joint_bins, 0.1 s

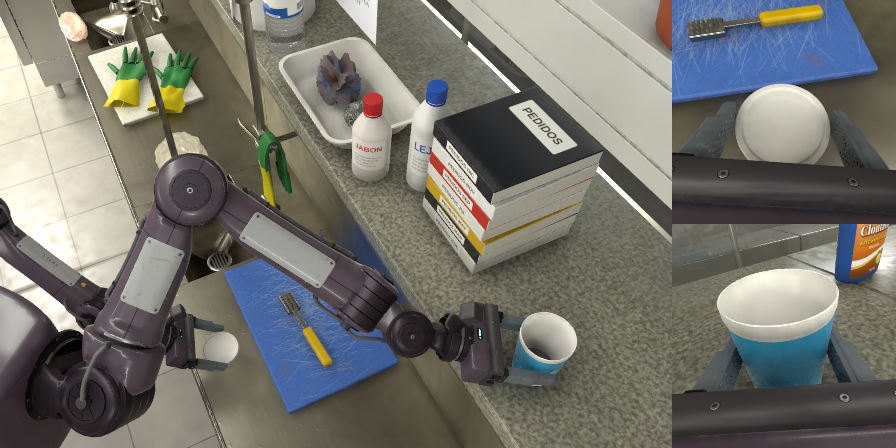R joints 129 5 112 108 -2 -27 48, 347 -783 515, 25 -94 -23, -97 -26 -1, 71. L joints 67 11 -127 94 9 -31 -99, 391 -167 88, 39 -68 -62, -87 -49 0, 85. Torso joints 843. Camera -178 -652 1385, 59 21 -78, 32 -95 -1

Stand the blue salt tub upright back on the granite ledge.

128 128 128 128 128 128 128 149 117 127 130 116 132 134 121 179 128
